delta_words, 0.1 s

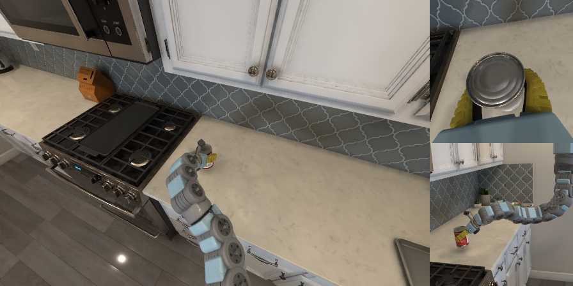R -43 637 511, 32 61 73, 94 -10 -32, 72. Base. Head -8 47. Camera 727, 0 73 68, 100 0 0

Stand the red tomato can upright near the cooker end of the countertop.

R left 12 up 1 tipaway 4 tipleft 4 close 12 B500500500
